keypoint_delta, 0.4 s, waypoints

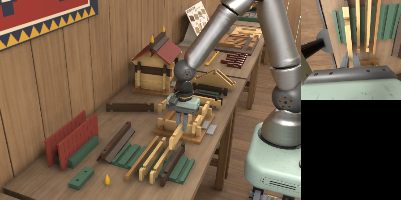R 122 653 1092, 0 100 0, -92 0 40, 11. Base. Camera 787, 0 45 90, 100 -1 0

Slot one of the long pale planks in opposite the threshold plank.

R489504642489500505509500496
